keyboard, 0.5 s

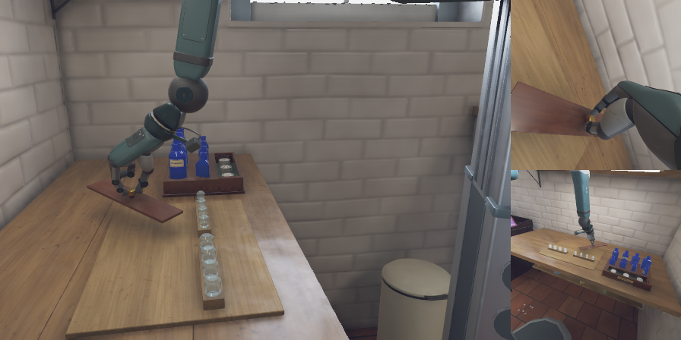R -258 276 818, -15 93 34, -92 -1 -39, 5, tips 15 32 124, 16 60 125, 7 44 66. Camera 1159, 0 28 96, 100 0 0

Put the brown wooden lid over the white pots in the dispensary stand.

> d25 r83 w48 k1 e6 x5
